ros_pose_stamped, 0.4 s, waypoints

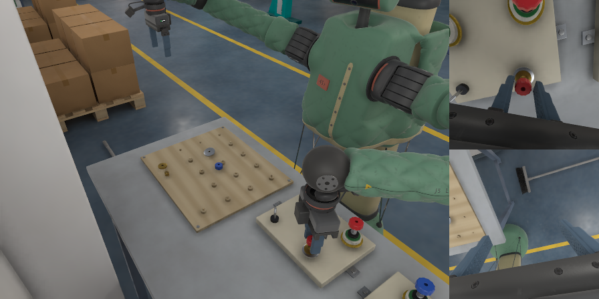R 645 -367 1091, 0 0 -100, 0 -100 0, 110. L 648 441 887, 0 0 -100, 42 91 0, 32. Camera 1048 765 1497, -40 -70 -59, -86 52 -3
right_pose: {position: {x: 0.6453, y: -0.3667, z: 1.0911}, orientation: {x: -1.000, y: 0.001, z: 0.000, w: 0.000}}
right_gripper: {position: 0.1100}
left_pose: {position: {x: 0.6478, y: 0.4415, z: 0.8870}, orientation: {x: -0.215, y: -0.977, z: 0.001, w: 0.001}}
left_gripper: {position: 0.0322}

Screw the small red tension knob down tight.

right_pose: {position: {x: 0.6448, y: -0.3667, z: 1.0913}, orientation: {x: -1.000, y: 0.001, z: 0.002, w: -0.002}}
left_pose: {position: {x: 0.6474, y: 0.4411, z: 0.8891}, orientation: {x: 0.198, y: -0.980, z: 0.002, w: 0.000}}
